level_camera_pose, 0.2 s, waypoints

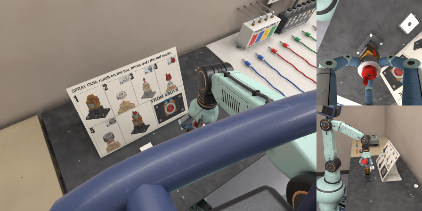R 154 631 352, 0 100 0, -63 0 78, 43, tips 0 -29 133, 25 14 132, -26 14 132. Camera 772, 2 82 57, 100 -2 0
R539658338500600500437500578043t500500500i500500500m500500500

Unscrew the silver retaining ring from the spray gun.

R539658338500600500409500542028t500515492i479488487m521488487
